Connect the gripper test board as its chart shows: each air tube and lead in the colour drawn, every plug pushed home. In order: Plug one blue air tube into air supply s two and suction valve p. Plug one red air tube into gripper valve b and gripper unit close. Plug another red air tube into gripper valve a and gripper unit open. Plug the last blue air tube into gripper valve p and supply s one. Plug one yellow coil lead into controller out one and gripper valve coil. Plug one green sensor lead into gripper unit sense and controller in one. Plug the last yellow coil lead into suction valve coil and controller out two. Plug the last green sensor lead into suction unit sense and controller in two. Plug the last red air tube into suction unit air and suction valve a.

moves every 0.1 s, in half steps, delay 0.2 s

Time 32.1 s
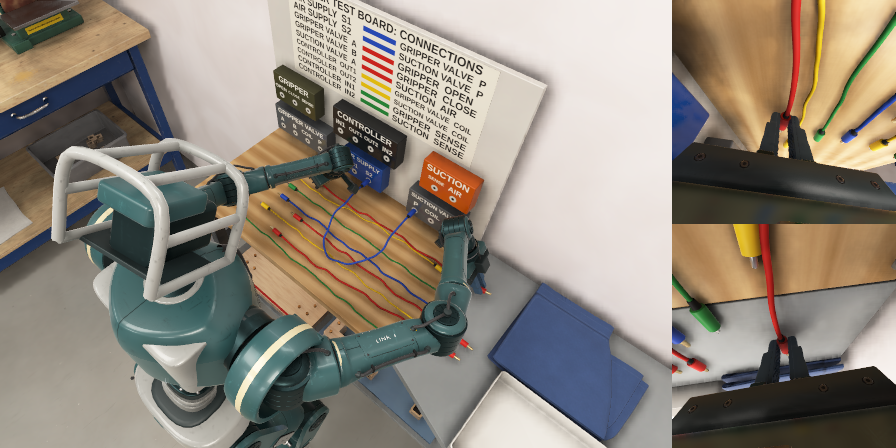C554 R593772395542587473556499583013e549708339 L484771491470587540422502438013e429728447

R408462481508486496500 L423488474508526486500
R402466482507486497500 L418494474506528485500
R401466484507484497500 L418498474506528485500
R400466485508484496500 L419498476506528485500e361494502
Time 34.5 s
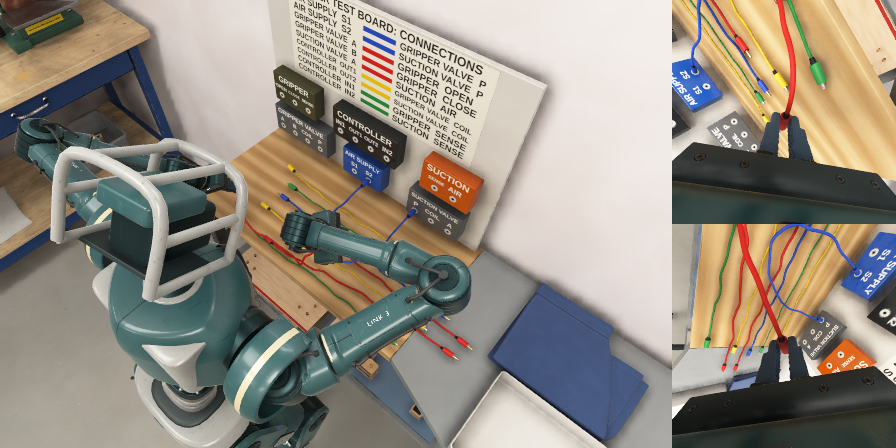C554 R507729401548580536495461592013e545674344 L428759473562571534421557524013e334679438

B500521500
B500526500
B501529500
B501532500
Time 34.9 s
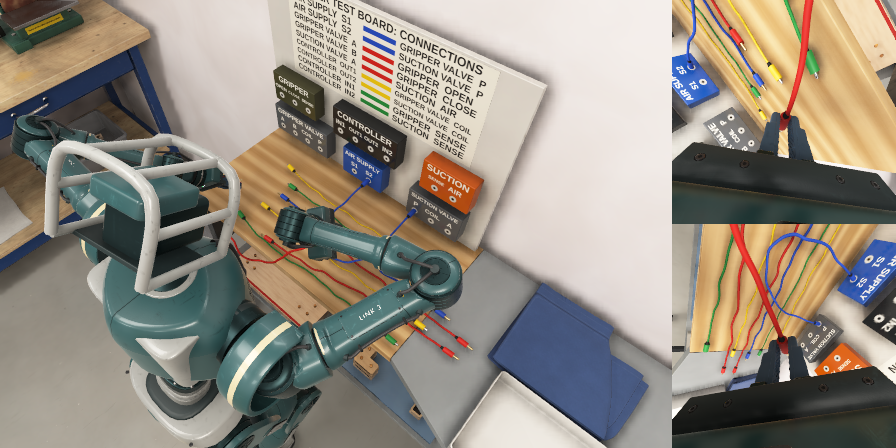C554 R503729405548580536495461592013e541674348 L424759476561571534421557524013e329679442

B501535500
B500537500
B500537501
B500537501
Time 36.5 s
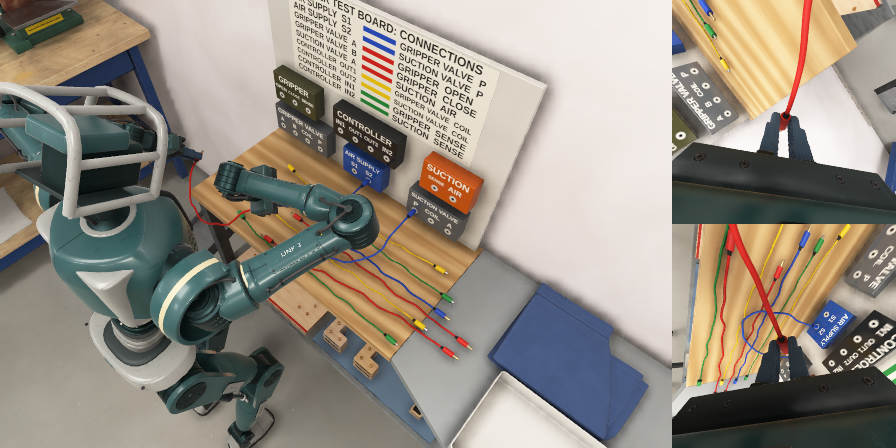C554 R469729435548580536495461592013e508674378 L390759506562571534421557524013e296679472

Le492516494
Le490520493
Le490520493
hold
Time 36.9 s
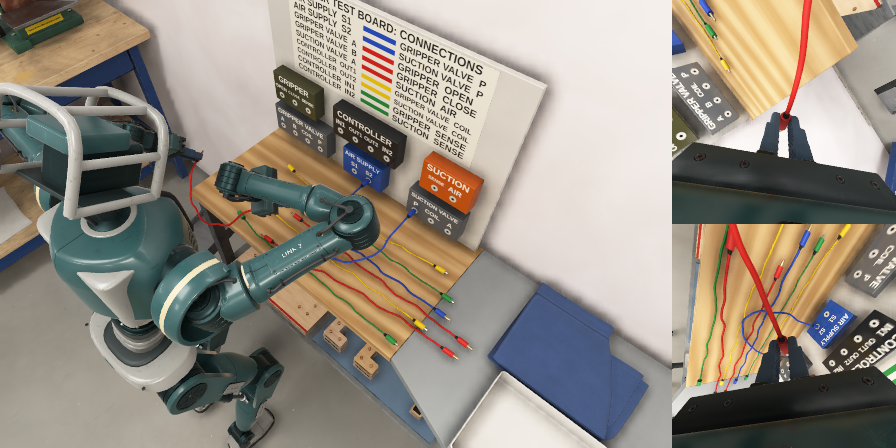C554 R470729435548580536495461592013e508674378 L390759506561571534421557524013e295680471

Le492518494
L500500500
Le492518494
hold
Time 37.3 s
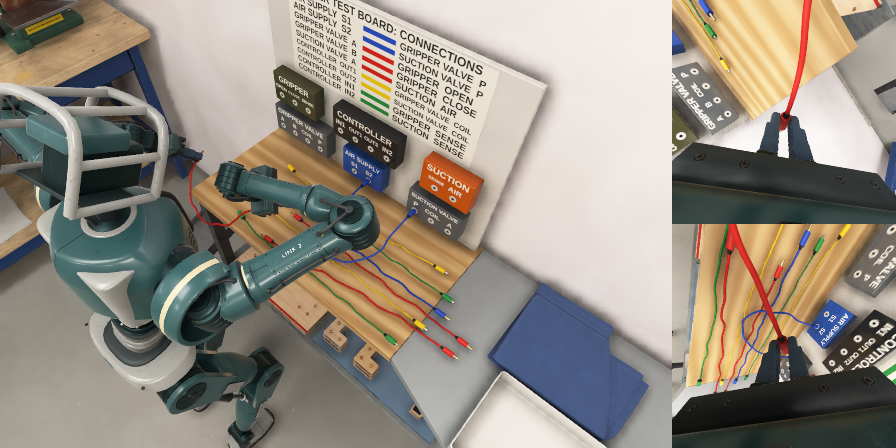C554 R470729435548580536495461592013e508674378 L390759506561571534421557524013e294684470

hold
hold
hold
R498490523504494501500 L518492506500504497500
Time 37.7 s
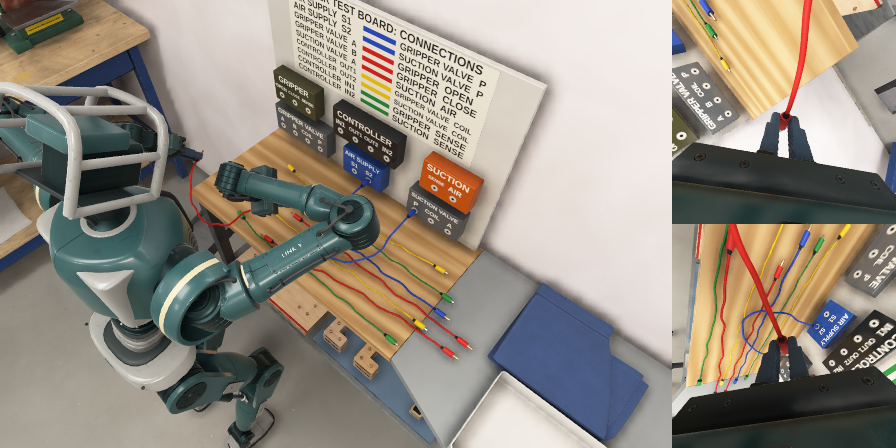C554 R470729435548580536495461592013e508674378 L390759506561571534421557523013e293686469

R496478551509486501500 L540482513500508497500
R491466577513480502500 L558476522498510496500
R489460591516474502500 L569470527497512493500
R488460600518472503500 L576468527497512490500
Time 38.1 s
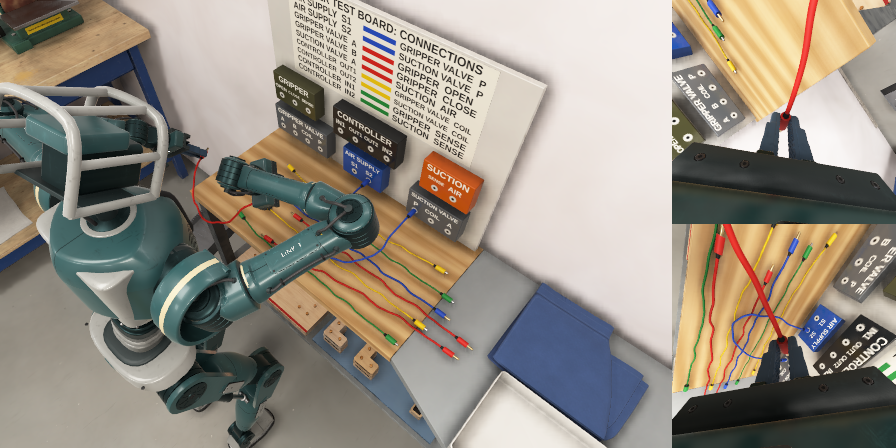C554 R469726442545579542489458590013e508674378 L396757508564571531423558526013e294689471

R487462604517472504500 L580470525497514490500
R485468607517472504500 L583474522499514492500
R484472609518472506500 L584478520497514493500
R482480608517470507500 L583482518496514492500
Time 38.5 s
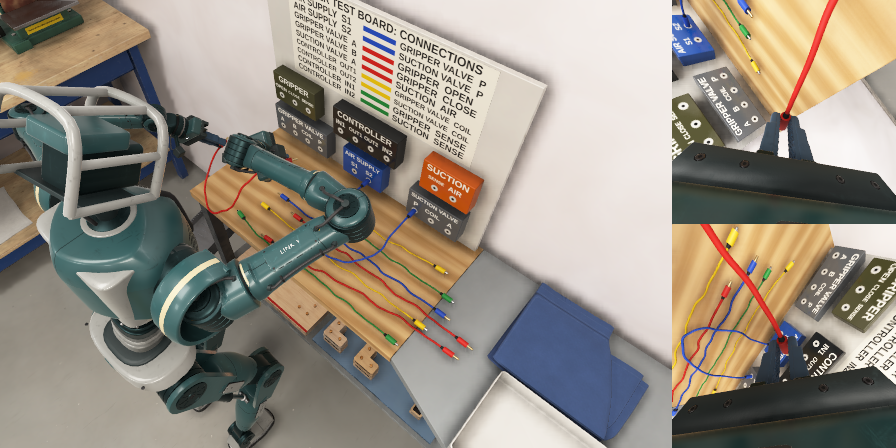C554 R466718463533574558474448581013e506674382 L412751513570567523429563532013e301700479

R479486608516470509500 L584488516496514492500
R479496608516472509500 L584496513496514492500
R478506607516472509500 L582504512496516492500e575538526
R476518603516472509500 L577514509494516491500e572536519
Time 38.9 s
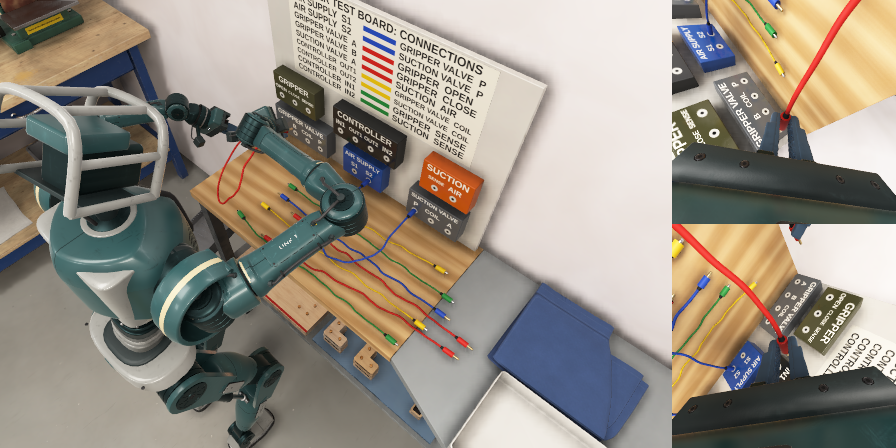C554 R462714486516568571461438568013e503678388 L430747517576564513437568537013e315713486

R474528599515472510500 L574524506494516491500e570536513
R477540591513474512500 L567534506494516491500
R482546583512476511500 L560540506496514492500
R497544566510482507500 L548536512496510495500
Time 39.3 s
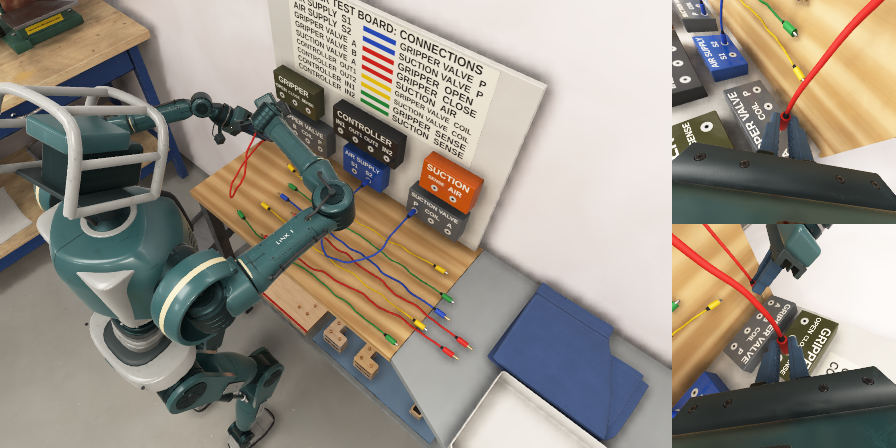C554 R457718507497561579454429553013e498686397 L446751519581559501446573541013e331721491

R507532549507488505500 L536528516498506496500
R507518525 L519514511
R501506508
R500500500502500501500 L499498502500500500500
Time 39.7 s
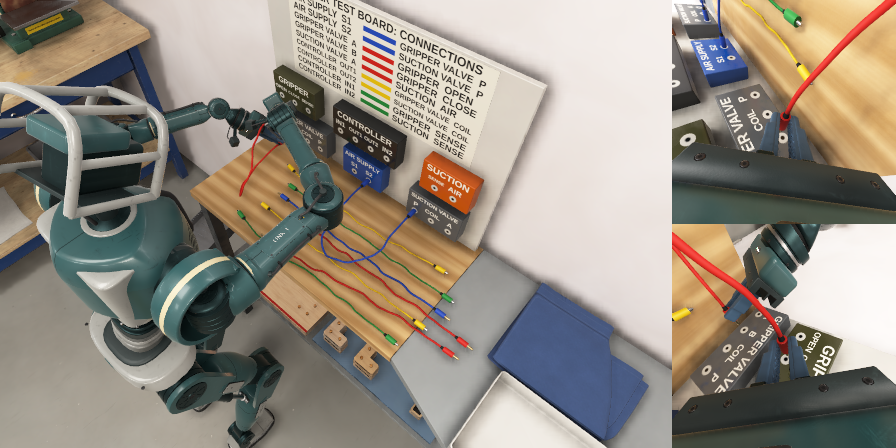C554 R456726520484556581452424543013e492695404 L456758522583556493452576543013e343728491

hold
L502500501
hold
hold
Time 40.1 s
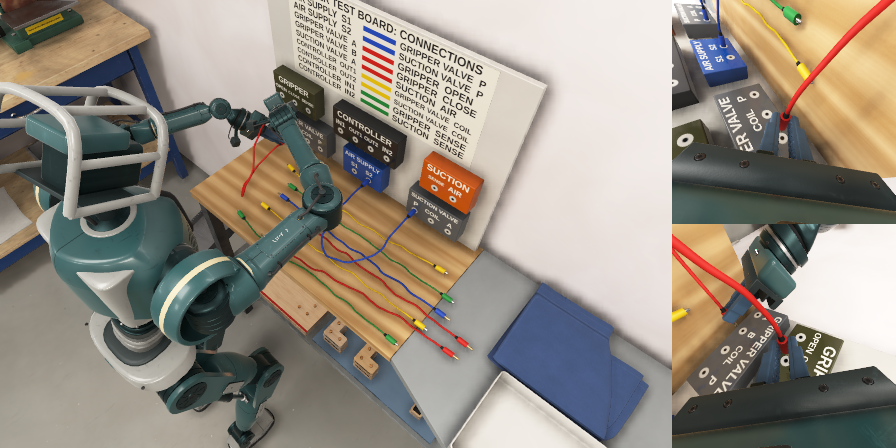C554 R456727520484555582452423542013e492696404 L456758522583556493452576543013e344728491

L499500502
R499500502
L499500502
R497500500
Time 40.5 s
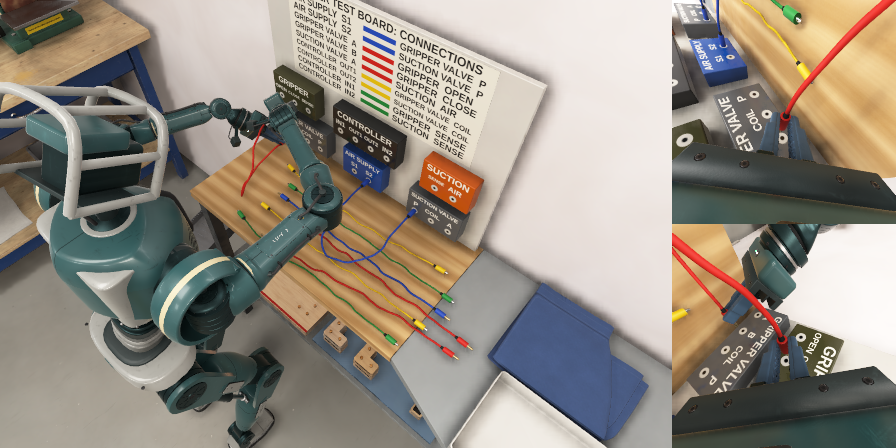C554 R456727520484555582452423542013e492696404 L456758522583556493452576543013e344728491

hold
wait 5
R513508506499500502500 L502506511499502502500
R524514515496498502500 L504510518499504502500
R524512517 L509508519
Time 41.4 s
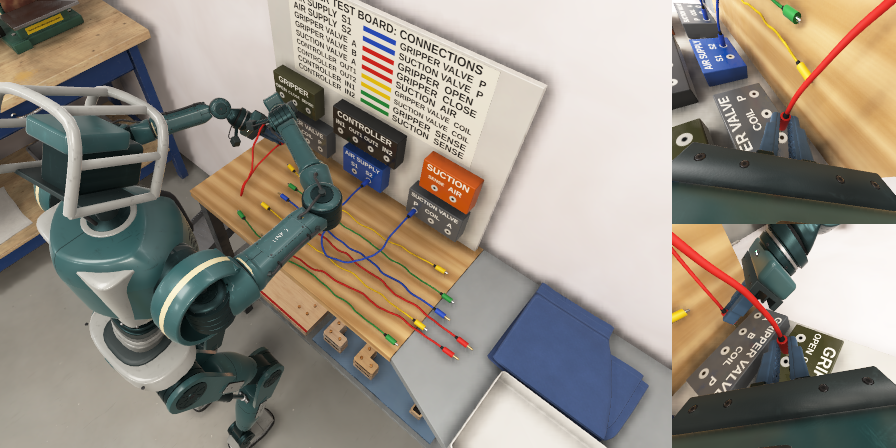C554 R456727520484555582452423542013e491696405 L456758522583556493452576543013e344728491

R514504515 L511504515
R509500511 L509500511499500502500
R509500509 L509500509
R509500509 L509500509
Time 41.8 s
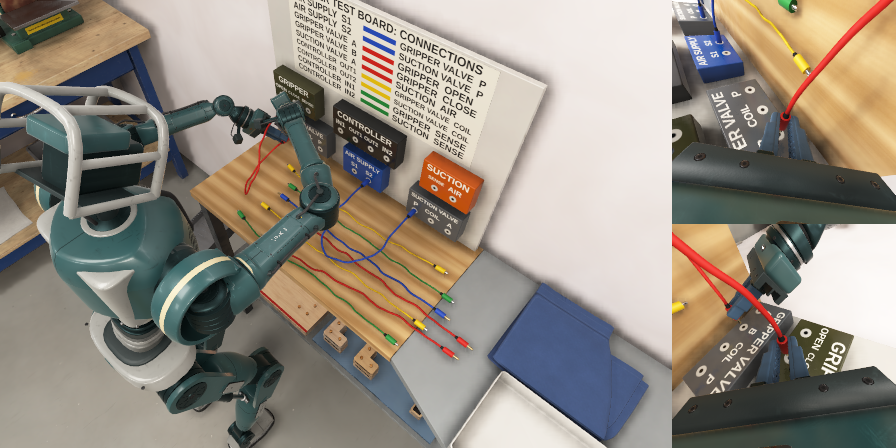C554 R460729523482557580452424543013e490698406 L457760526582556491452576544013e349729491

R509498509 L509500509
R507500510 L507498510
R509500509 L507500510
R507502505
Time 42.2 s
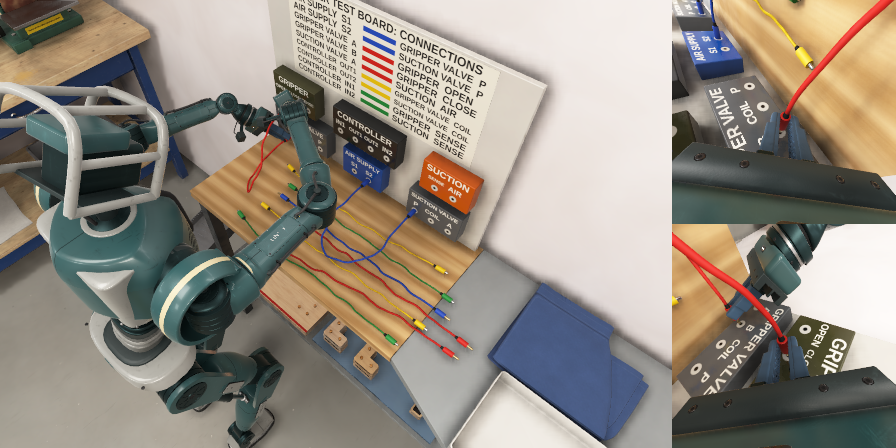C554 R462729525482557581452423543013e488698407 L459760528582557491452576543013e352728491

R505502503
hold
hold
R509502509 L509502509
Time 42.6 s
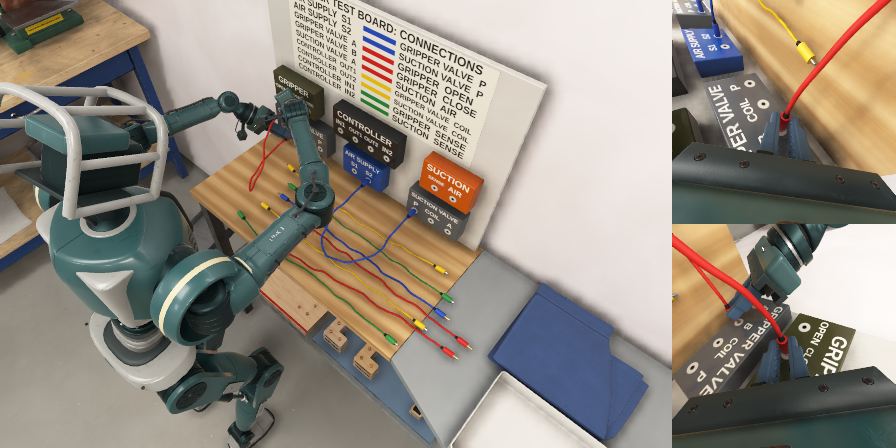C554 R463729526482556581452423543013e487698408 L460759529582557491452576543013e353728491

R514502515 L514502515
R517502517 L517502517
R517502517 L516502516
R517502517 L514502515
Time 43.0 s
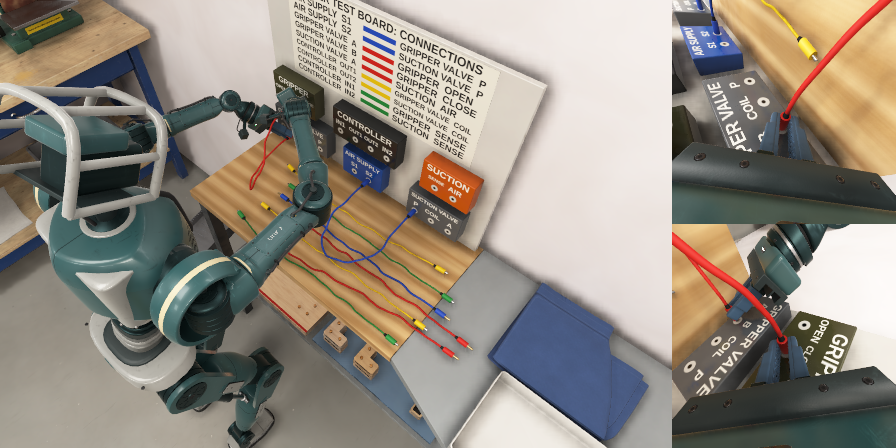C554 R464728527482557580452424543013e486699409 L461759530582557490452576543013e355728491

hold
hold
R505502503 L505502503
R500502497 L498502499
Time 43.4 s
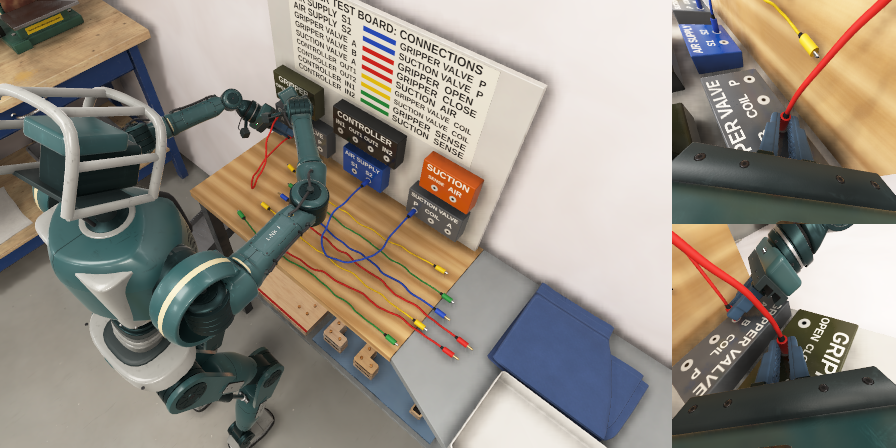C554 R464728528481557580452424544013e484699410 L462759531581557490452576543013e358728491

L498502496501498498500
R500502497
hold
hold
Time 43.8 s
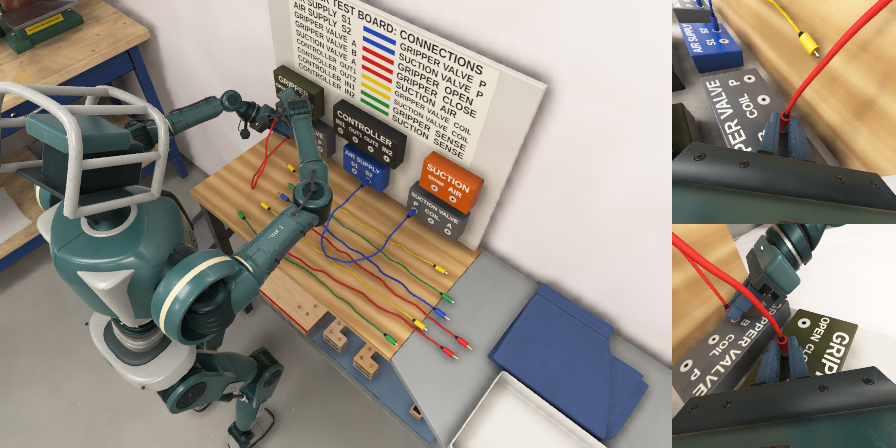C554 R464729528482556581452423543013e486699409 L462760531582556492452576543013e356728491

R500502497500500500515 L498500499499502502515
R500502497500500500511 L498500499499502502511
L498500499500500500500
hold
hold
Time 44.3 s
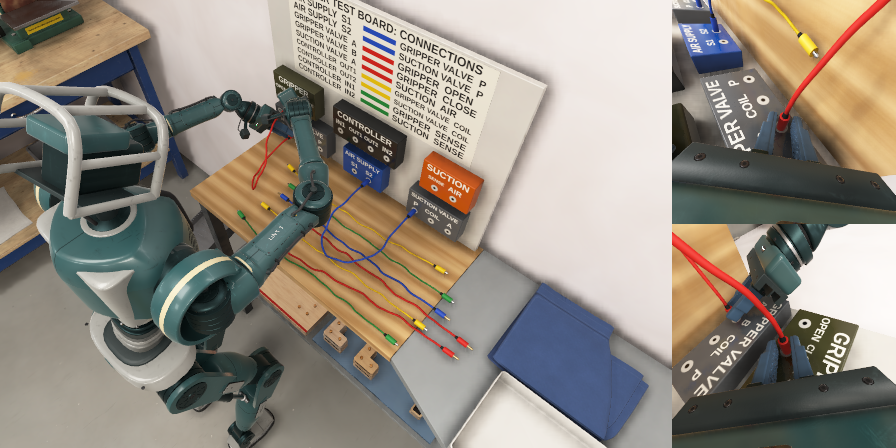C554 R464729528482556581452423543023e486699409 L461760531582557491452576543024e356728491

hold
R505484479 L480484503
R513472455498504499500 L459466505502498501500
R528474426495512497500 L452446505504490505500e441466514
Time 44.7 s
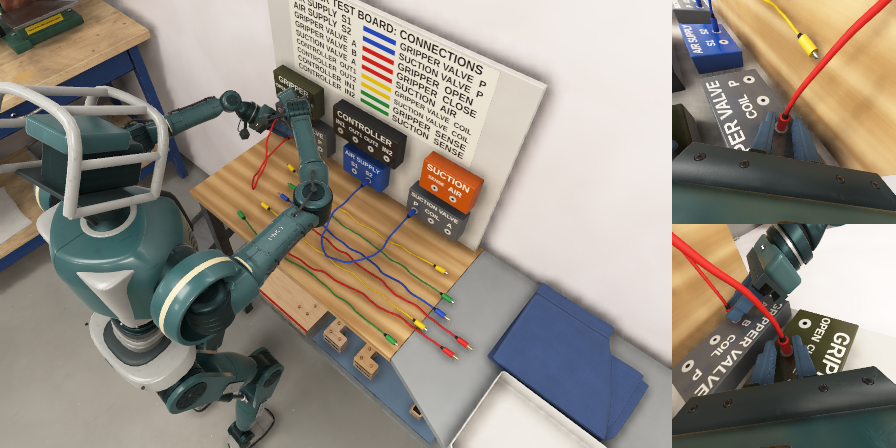C554 R464729528482556581452423543024e486699409 L461760531582556491452576543024e356728491

R541486411493518493500 L462432502506484509500
R554500403490522490500 L474424501507478510500
R560510403489524492500 L483426496509478511500
R561518404487524491500 L489432492509478511500
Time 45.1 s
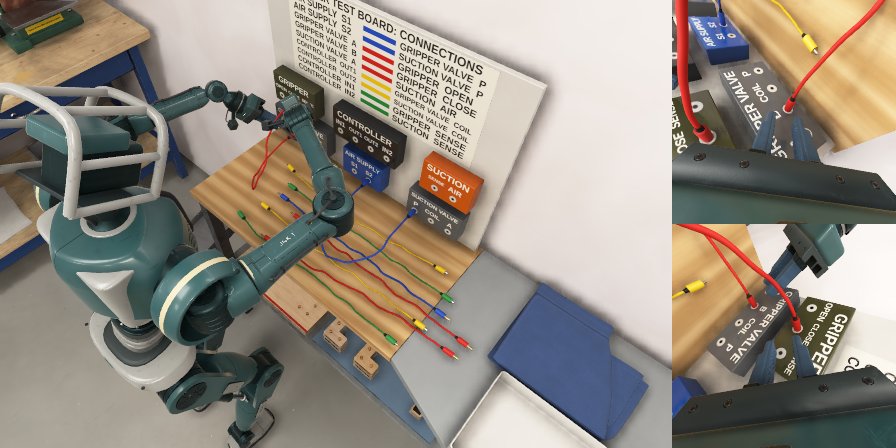C554 R471724512492559580454427550024e498693398 L452747532580560500445573541024e345722494

R563518405487526491500e539480432 L491434491508476513500
R563522405486526492500e534482431 L495438487508476513500
R564522403486526492500 L497444480507476515500
R564524403486526492500 L499454474505476513500
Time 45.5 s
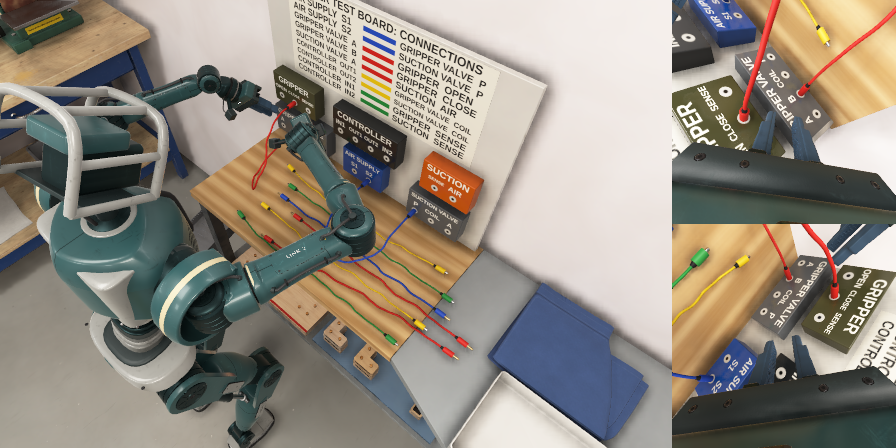C554 R484727492511566575460434564024e508689383 L450733530573566517432565535024e341714496

R565522406485526494500 L501460471505476513500
R565524406485524494500 L502468467505476513500
R565524406486524495500 L502474462504478515500
R566526404485526497500e513498433 L504482456504478515500
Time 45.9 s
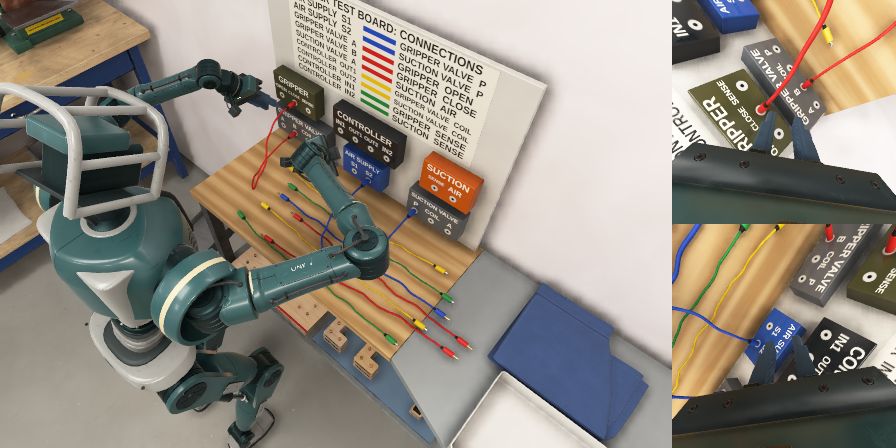C554 R498732472527572564470443576024e514687369 L450723524561572532421556525024e344708498

R566526404483526496500e509492435 L506486453502476514504
R563524405483526496500 L508494451502476514500
R563524405485526497500 L509500450501478516500
R566526404486526500500 L509508445501478516497
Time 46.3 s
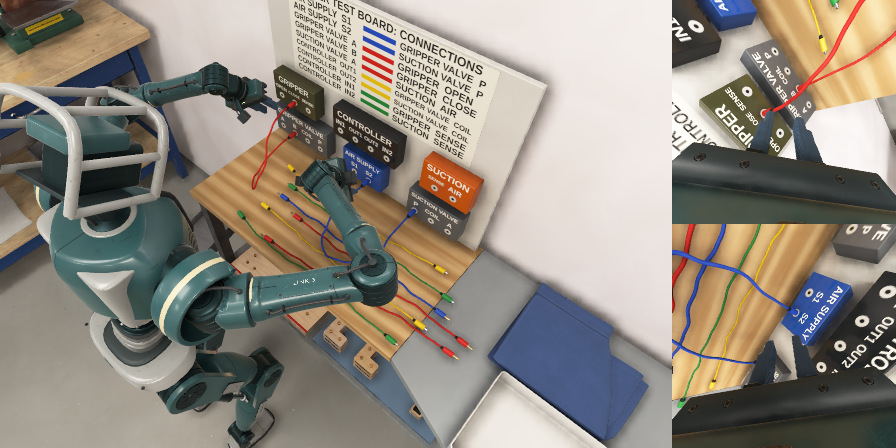C554 R512737451540576551482452586024e517687355 L451720515547577543413547512028e353704499

R565526406486524500500 L512514442501476516500e567486492
R565526406484524498500 L515520442500476514500e574488486
R565526406483524500500 L517524441500478514500e570492484
R563526408484526501500 L519534440500478514500e571488479
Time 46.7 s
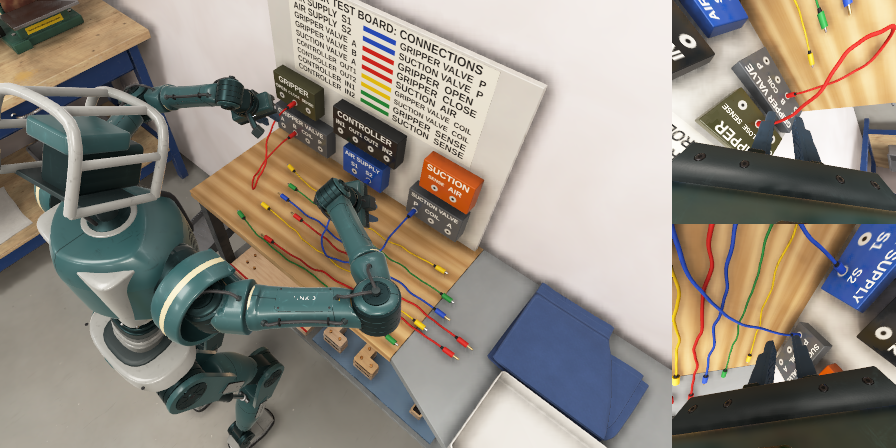C554 R525742432548580535498461592024e517688342 L453722503530581551407537497025e367701498

R563526408486526502500 L519538435500478514500e571472477
R565526406486524502500 L521542436498478513504e571466472
R563526405484524501500 L521546436495478514500
R563524408484524501500 L521550436495478514500
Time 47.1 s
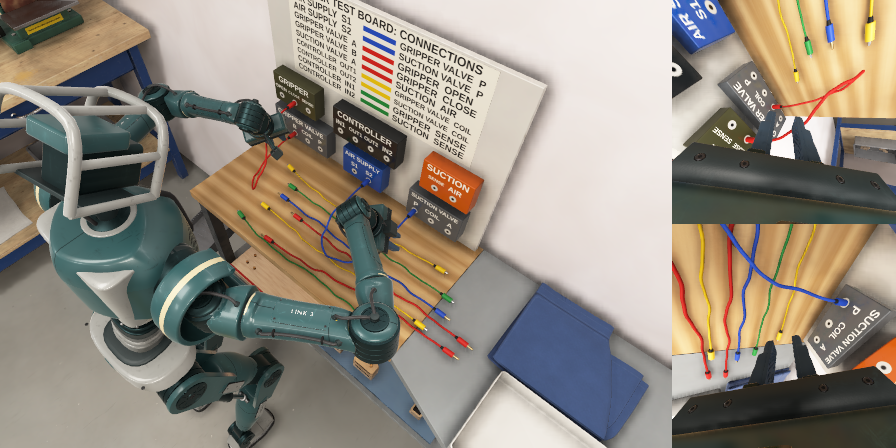C554 R539748412552584516516472595024e516690330 L457729490513583554406527481025e382698494

R562528409485526504500 L522556435495478514497
R563526408487526505500 L525558437495478514500
R563526408487524505500 L526562435495478514500
R562528409487524505500e493500483 L525564437494478513500
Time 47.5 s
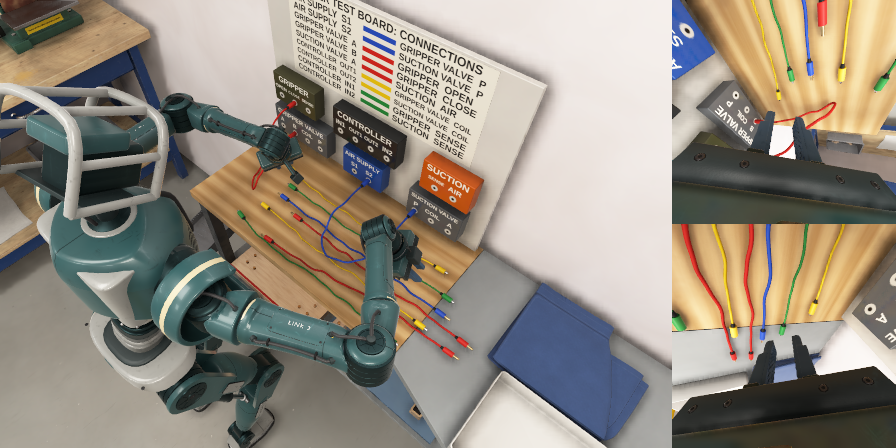C554 R552753392552586498533482593024e513692321 L462740477496585552408517465026e397699486

R562530414487524505500 L524568439494480513500e559448444
R560532415488524506500e500504497 L522570442495480511500e559440441
R555538419488522506500 L519566452496478509500e549496439
R546536439492518504500 L513564460493484507500
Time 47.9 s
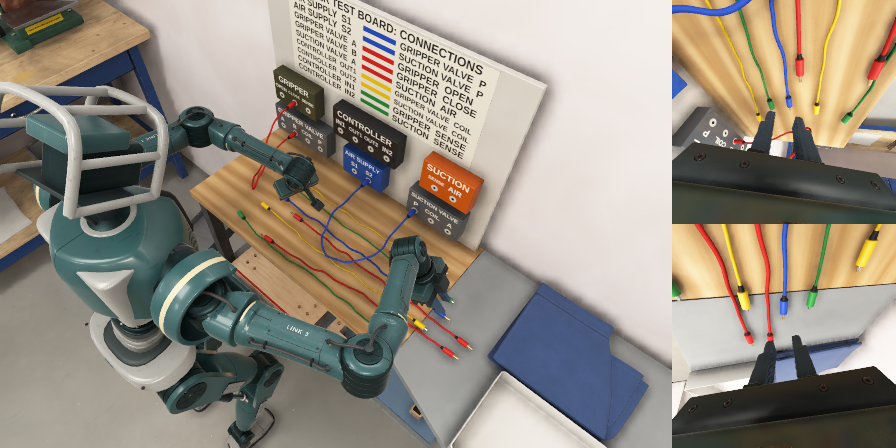C554 R566759374546587481549493587024e512693317 L468754464480586547413507450026e411700473

R531536460493514503500 L507554480494488505500
R514520480496508502500 L503530492
R505506493 L501510496499498502500
R500500500 L500500500
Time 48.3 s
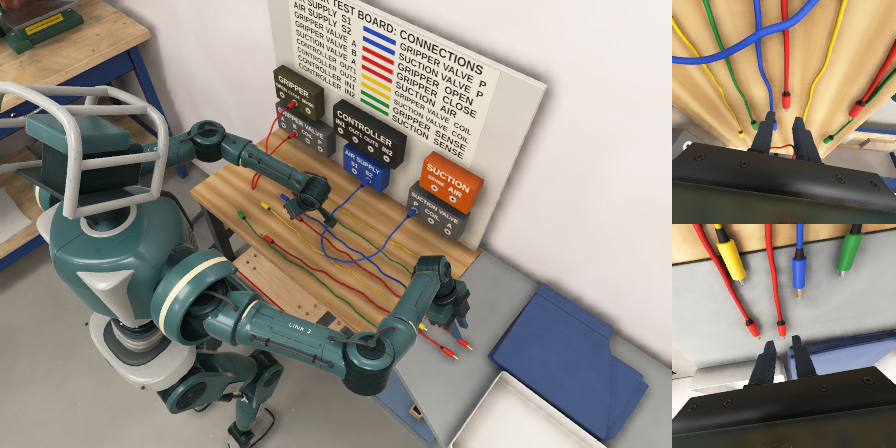C554 R574767362540587470560500580024e512695318 L470766457470586540420500440026e419703463

hold
hold
hold
R504508498 L498508503
R509520494 L495518507500500497500
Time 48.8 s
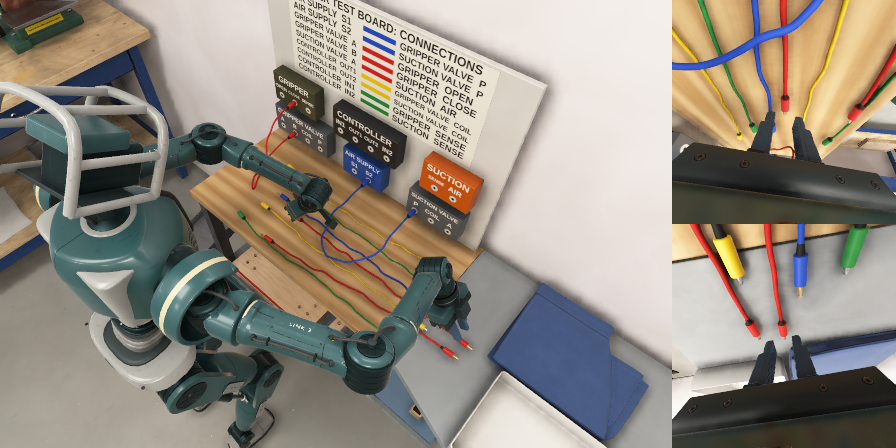C554 R574767361540587470560500580024e513695319 L470766457469586540420499440026e419704462

R510532493500498500500 L494530508
R507538493 L494536508
R505534496 L497534505
R503528500 L499526502
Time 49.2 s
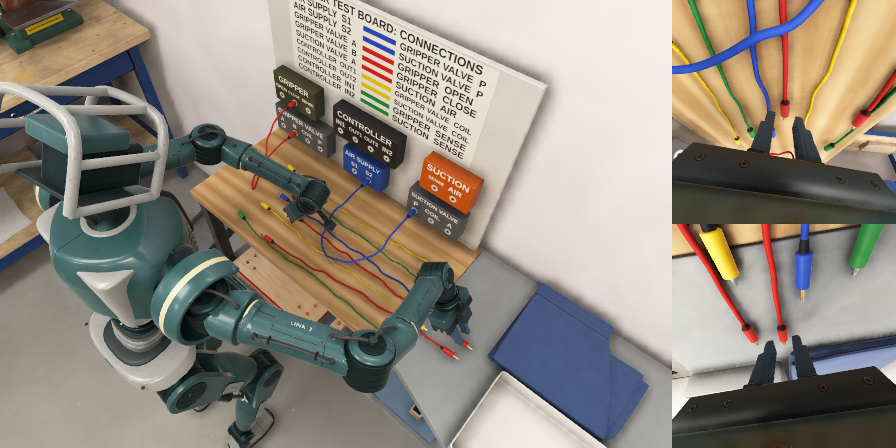C554 R576772360540587470560500580024e513696320 L469771459471587540420500440026e418706463

L503514500
R500506500
hold
R500500497500500500476 L498500499500502500474
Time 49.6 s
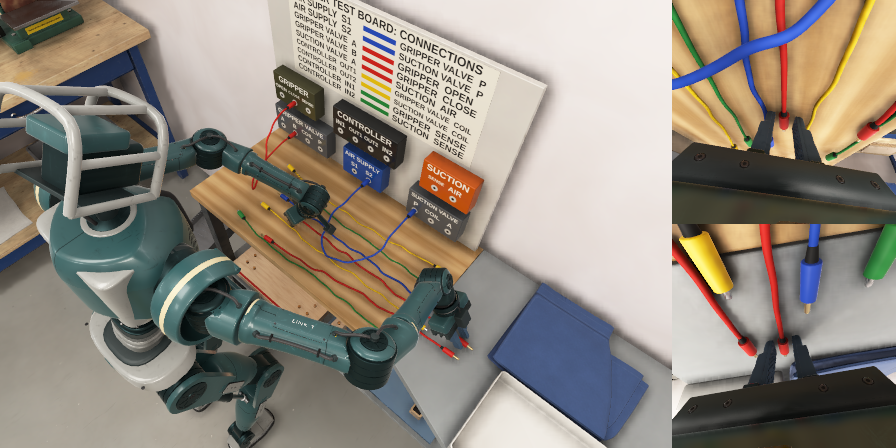C554 R576777360540587470559500580024e513697322 L469776459470587540420500440026e418709463

hold
L500500500500500500500
hold
hold
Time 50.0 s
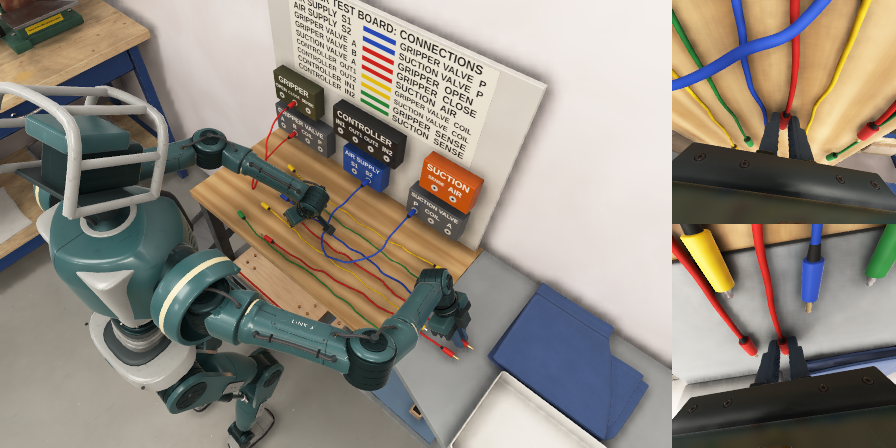C554 R576777360540587470559500580013e513697321 L469776459471587540419500441013e418709463

hold
R499476502500498500500 L497476500500502500500
R492452501500496500500 L492452501501504498500
R467434506501492498500 L469432505503510495500e478454545
R443432508502488497500 L448430507505516493500e460446563
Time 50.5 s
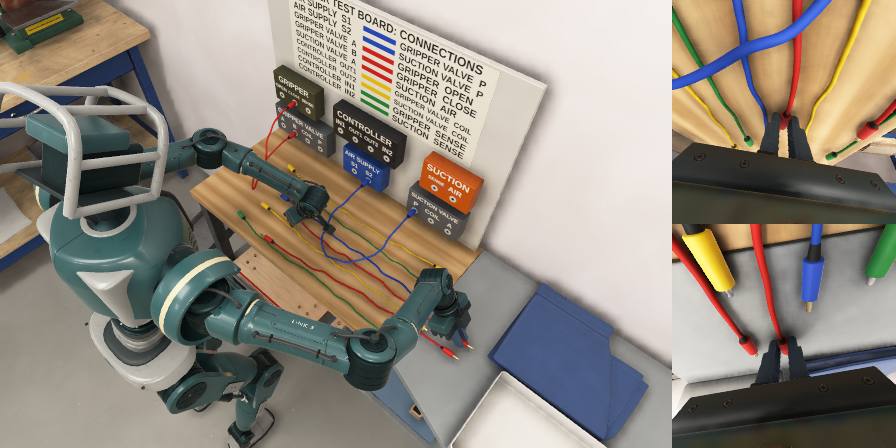C554 R576775360540587470559500581012e513697321 L469774459471587540419500441012e418708463

R425432515505486496500 L433430511506520492500e450434567
R417438520505484496500e483498468 L427438512506522492500e444430561
R415444526505482496500 L427446512504522491500e438436556
R415448530507482497500 L431454514504522491500
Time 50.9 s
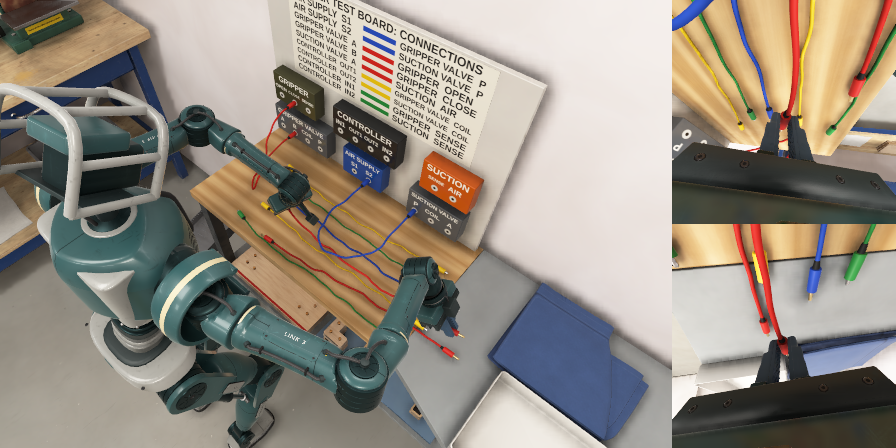C554 R566761362544586476552497585012e509695310 L460760460480587546413507450012e410697475

R417448537506482499500 L437456516504520491500
R419448545506480499500 L442460520503520492500
R420450554506480499500 L449464523503520492500
R424450559507480497500 L457468523503520492500
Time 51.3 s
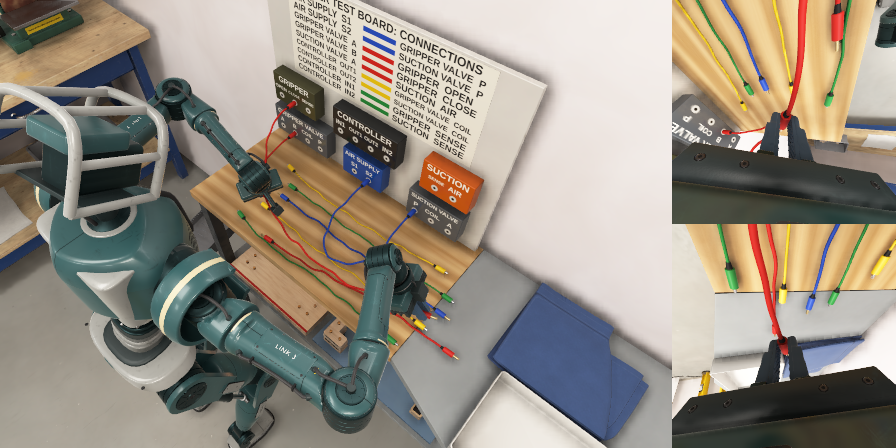C554 R548750368549586486541492591012e504695303 L445749462495586551407515465012e396686486

R426452565507480497500 L464472523503520492500
R430454571507480500500e523476543 L470478525501518491500
R432456574507480500500e528468554 L479482527501518491500
R437458575507480500500 L485486528501518491500
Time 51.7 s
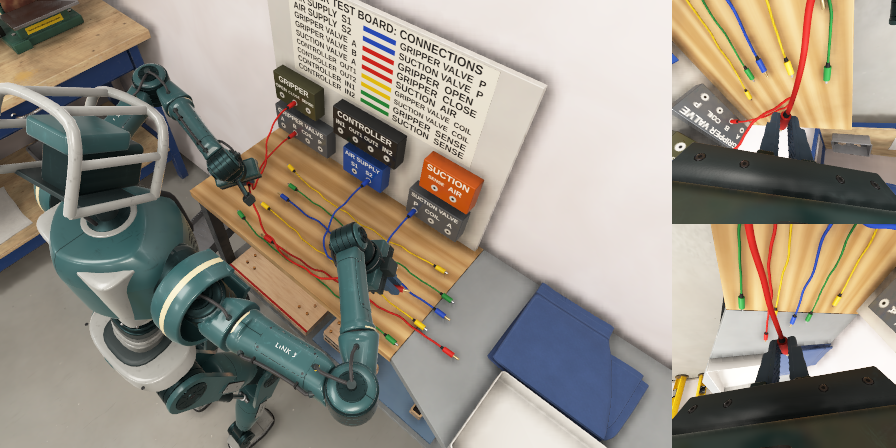C554 R532739380552585497526487596012e506693306 L436742467508585553404521480012e382681492

R445466571506480499500 L492488529501516491500
R454472561506484499500 L497492525500514493500
R473482537504490501500 L500496514
hold
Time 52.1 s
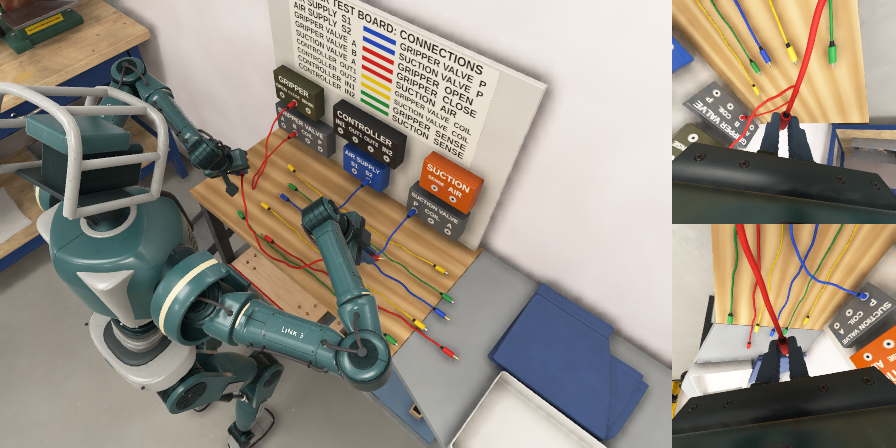C554 R519730395552585509512482598012e512687318 L432739473520583552404528492012e369680496

hold
hold
hold
B500502500
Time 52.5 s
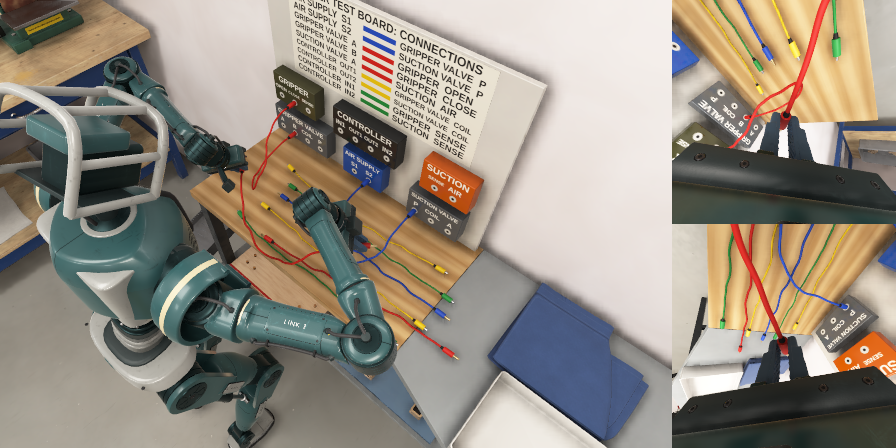C554 R515728400551585513508480598012e513685322 L432738475523583551405530496012e365680497

B500507500
B500515500
B501522500
B501527500
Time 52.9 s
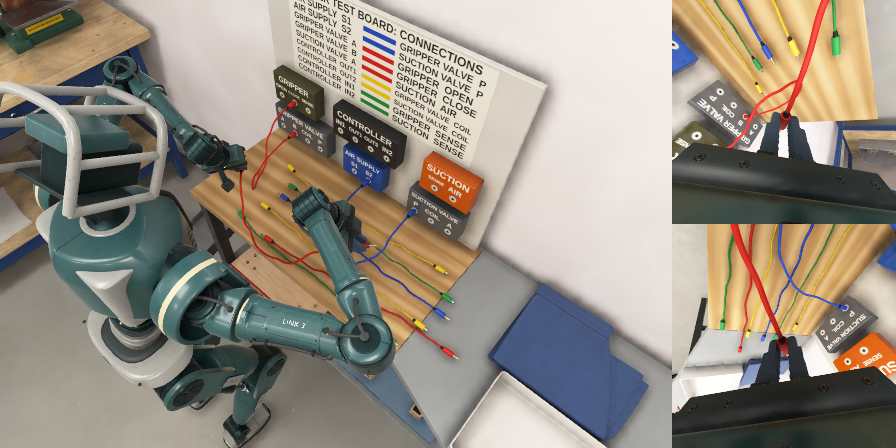C554 R514728401551585513508480598012e512685323 L431738476523583551405529496012e365680498

B501531500
B500534500
B500534500
B501532500
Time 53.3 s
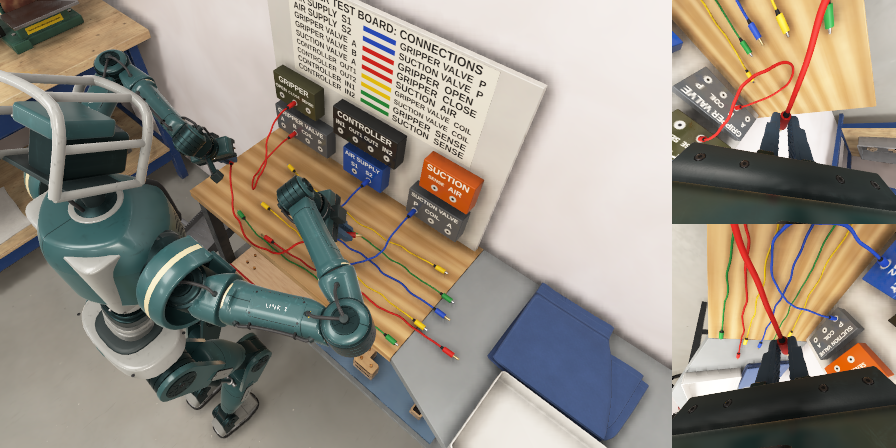C554 R505728409551585513508481598012e504685330 L422738484523583551405529496012e357680505

B501528500
B501523500
B500517500
B500510500
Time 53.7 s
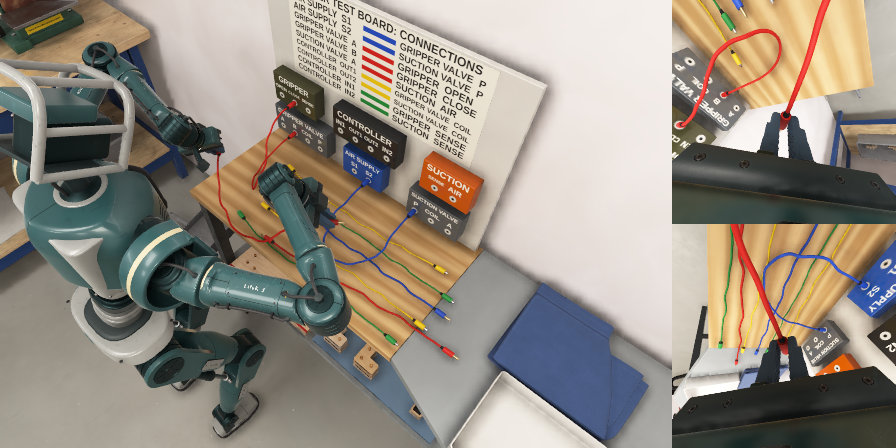C554 R495728418551585513508481598012e494685339 L412738493523583551405530496012e347680514

hold
hold
hold
hold
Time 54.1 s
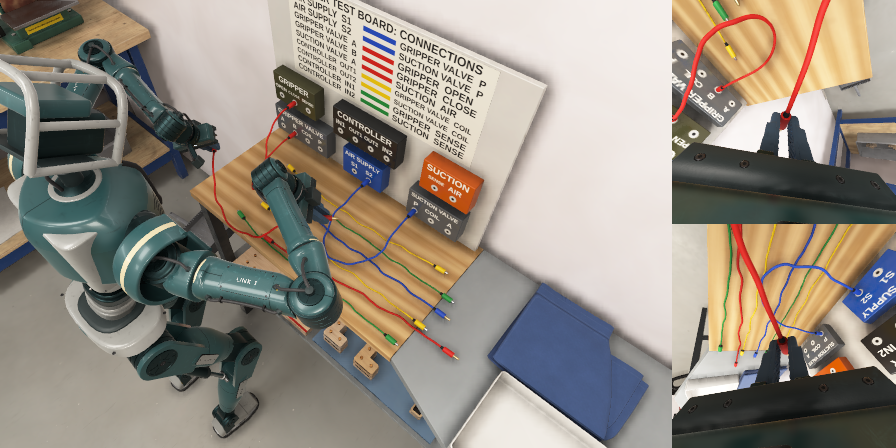C554 R493728420551585513508481598012e491685343 L409738495523583551405530496012e343680517

hold
hold
hold
hold
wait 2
